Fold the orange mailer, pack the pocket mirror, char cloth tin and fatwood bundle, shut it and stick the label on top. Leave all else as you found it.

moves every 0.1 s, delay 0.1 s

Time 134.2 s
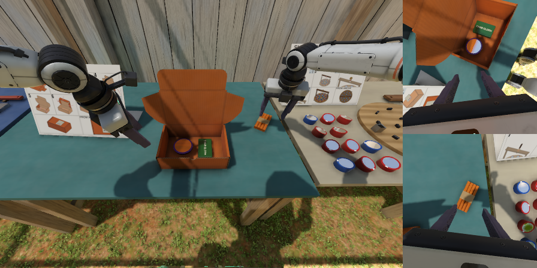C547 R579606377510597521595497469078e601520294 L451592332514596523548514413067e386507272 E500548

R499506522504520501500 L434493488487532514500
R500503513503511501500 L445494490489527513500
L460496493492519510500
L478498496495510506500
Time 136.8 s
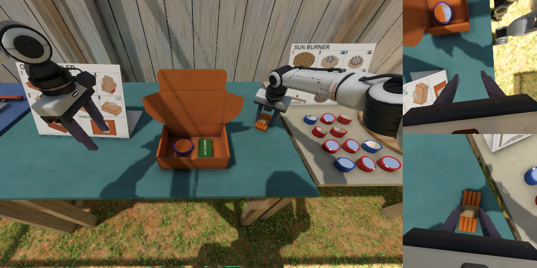C547 R580625386514597522584500446052e586537302 L423589326500600500501500400067e380513266 E500548

R498466497
R496460492
R492463483500499500500
R487471473500497499500e525474485
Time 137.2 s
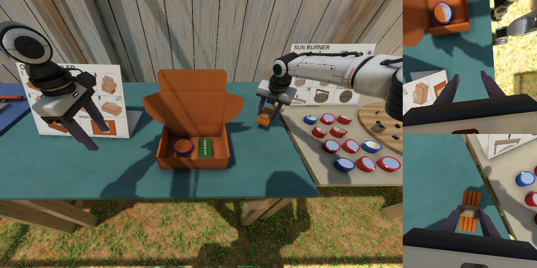C547 R579612385514596522584500446052e590527300 L423589326500600500501500400067e380514266 E500548

R481478462501495498500e527475482
R474480454501493498500
R468478449500491499500
R463476450500489499500
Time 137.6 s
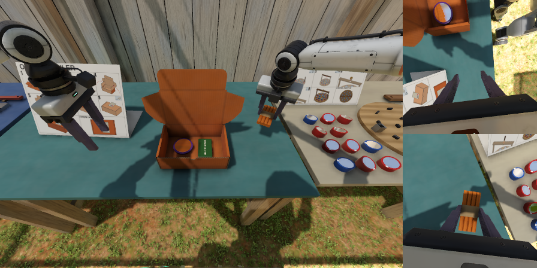C547 R571601369515595526588499452052e602515292 L423589326500600500501499400067e380513266 E500548

R460474454500488498500e503476488
R458473456499487498500e495476492
R454477461498486498500e489481498
R450485468498486499500e481486505
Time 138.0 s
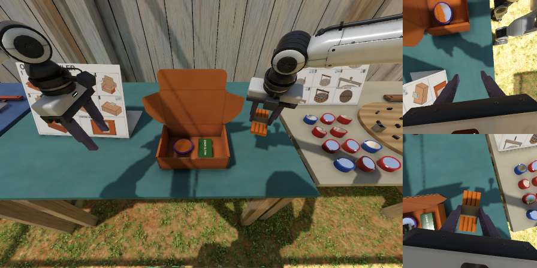C547 R554589348512595530595498469052e604504286 L423589326500600500501499400067e380513266 E500548

R445497479498487500500e471492513
R441508491498488501500e463500519
R439518501497489502500e458510523
R441526509497490503500e457517523
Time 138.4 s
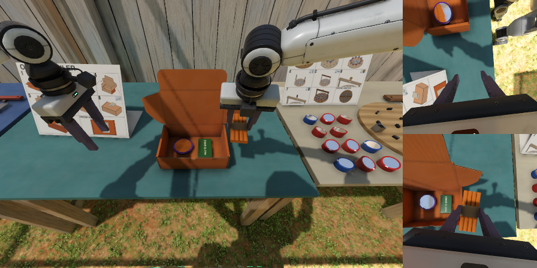C547 R531587339508595529599496488052e592501291 L423589326500600500501500400067e380513266 E500548

R450526512498492504500
R464521511499495503500
R479513508500497502500
R491505504
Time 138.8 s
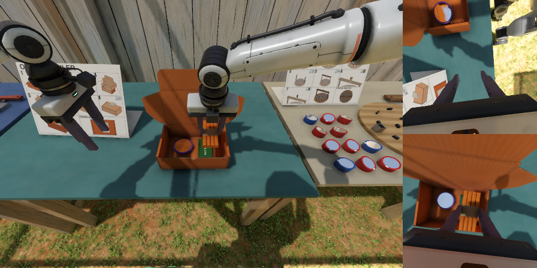C547 R510597342501597526600499499052e575508299 L423589326500600500501500400067e380513266 E500548

hold
R500500500
hold
R500506502
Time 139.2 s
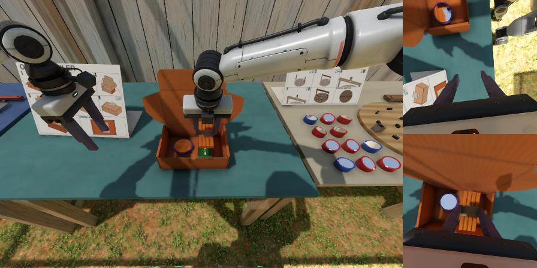C547 R507599343500597526600500501052e574510300 L423589326500600500501500400067e380513266 E500548

R501516505
R502526506
R501534504
R500534501e493516505
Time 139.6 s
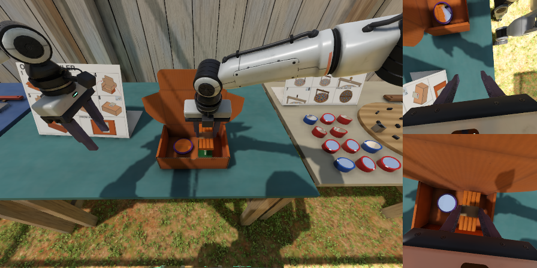C547 R507605345500597526600500501052e573514302 L423589326500600500501500400067e380513266 E500548

R500526500e495511503
R500518499e497508502
R500514499
R500509500
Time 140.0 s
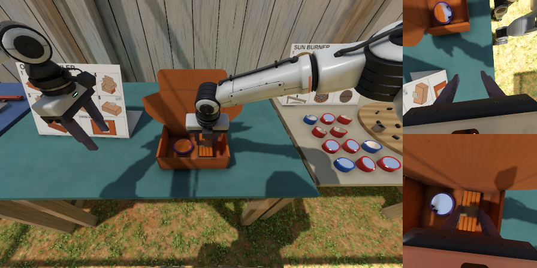C547 R507617345500597526600500501052e571520303 L423589326500600500501500400067e380514266 E500548

R500505500
hold
hold
R500500501
hold
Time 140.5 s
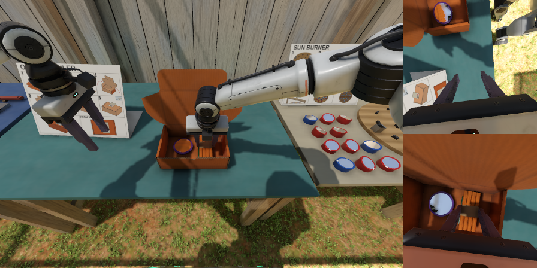C547 R507619346500597526600500501052e570521304 L423589327500600500501500400067e380514266 E500548

hold
hold
R500501500500500500510 L500500500500500500465
R500501500500500500509
hold
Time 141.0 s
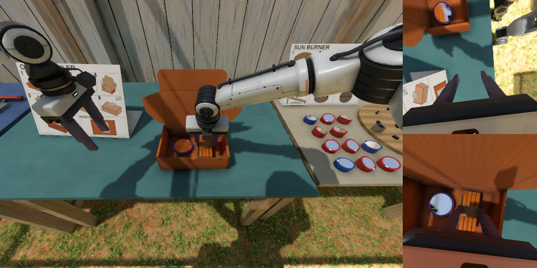C547 R507619346500597526600500501052e571521303 L423589326500600500501500400067e380514266 E500548

hold
hold
hold
hold
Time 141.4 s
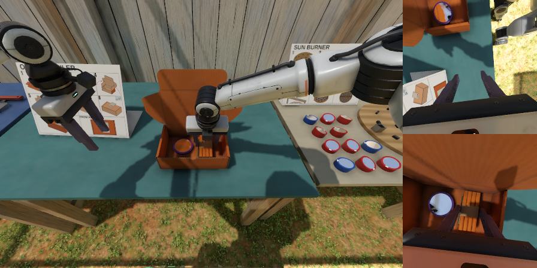C547 R507619346500597526600500501061e571521303 L423589326500600500501500400067e380514266 E500548

hold
hold
hold
R500499500
R500493500 L505495509500500497500
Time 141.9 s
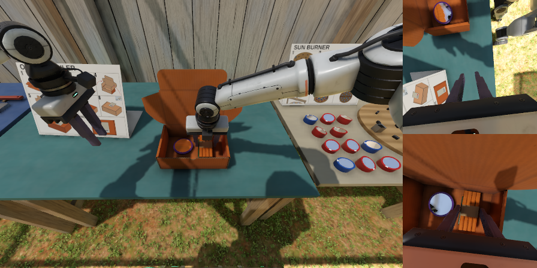C547 R507619346500597526600500501061e571521303 L423589326500600500501500400032e380514266 E500548

R500484500 L513488521500500493500
R500470500500499500500 L523480534500500490500
R501457500e507478494 L530474546500500487500
R507448501498492500500e516473490 L533472552500500484500
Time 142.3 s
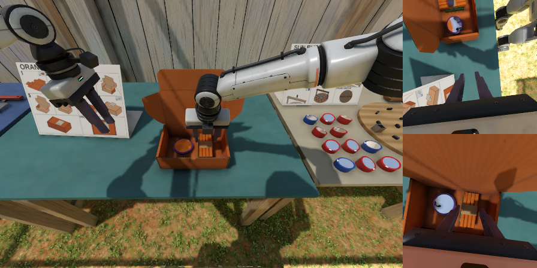C547 R507609346499596526600500502061e572517303 L430582338512599499501499400032e384513271 E500548

R516444502497483499500 L533474553500500484500
R523443503496475499500 L528480546500500486500
R526444505495470498500 L522487535500500489500e530506524
R526445509497467497500 L513493520501499493500e517502513
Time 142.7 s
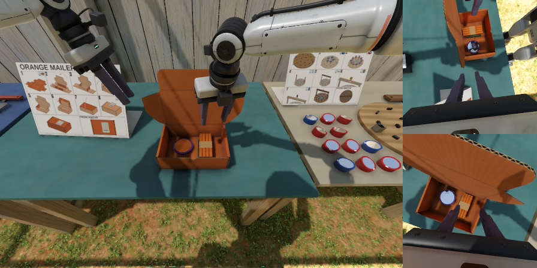C547 R515584347494598521595500530061e583507297 L443572359534594498500497400032e399514286 E500548

R524445512499465495500
R521451514500465494500 L500500501
R518460516500467494500
R519475517500469495500e494497501
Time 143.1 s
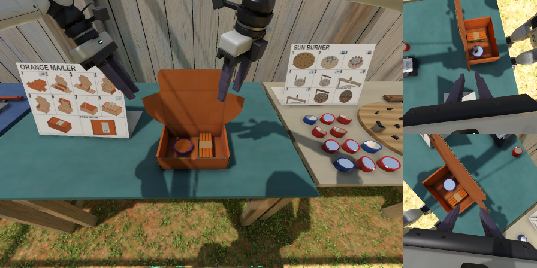C547 R525562352491598515568495573061e589504294 L445571362537593499501498400032e403514290 E500548

R520488517499469497500e495502503
R523503517497468499500e497512506
R526518517495467500500e496519509
R524525515495471501500
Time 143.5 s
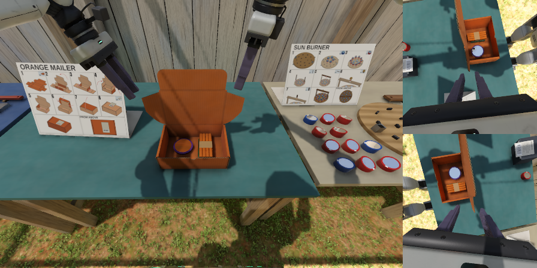C547 R534558359488599507526497596061e587505296 L445571362537593499501499400032e403514290 E500548

R518523510496479501500
R511515505498488500500
R504506502
hold
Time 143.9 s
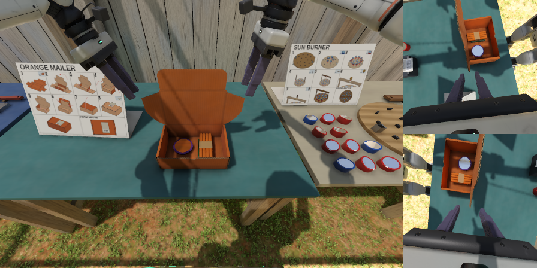C547 R541567363486599497499503600061e584513299 L445571362537593499501499400032e403514290 E500548

hold
R500500501501500500500
hold
R500500500
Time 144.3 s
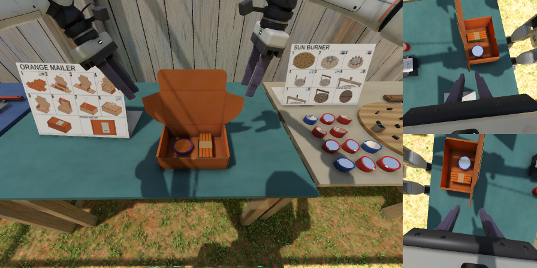C547 R541567363486599498499502600061e585513299 L445571362537593499501498400032e403514290 E500548

hold
hold
R499504500500500500471 L505511500
R499510500 L510523501
R498517500 L512530501500501500500
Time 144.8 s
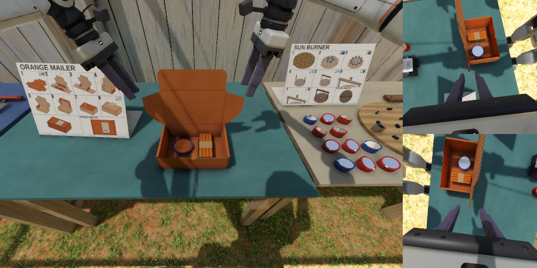C547 R541567363486599498499501600061e585513299 L446573362537593499501499400032e403515290 E500548

R497522500 L512531501
R497525500 L512529500e502509503
R497524500 L510525499
R498516499 L506514499
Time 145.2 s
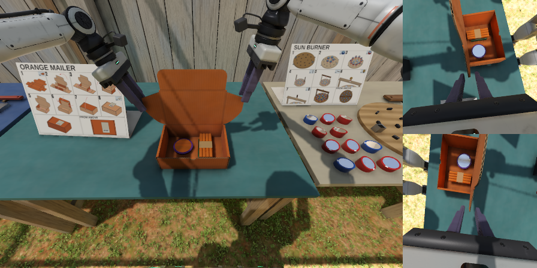C547 R540576363486599498499502600032e586517300 L451586362537593498500498400032e404520292 E500548

hold
R500500500
hold
R500500500500500500495 L500500501500500500495
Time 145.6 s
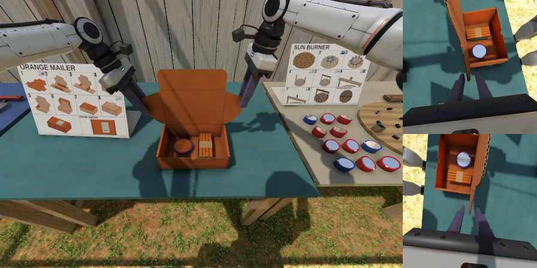C547 R539580363486599498499502600032e587519300 L453590362537593499500498400032e404521292 E500548

hold
hold
hold
L500500500500500500495
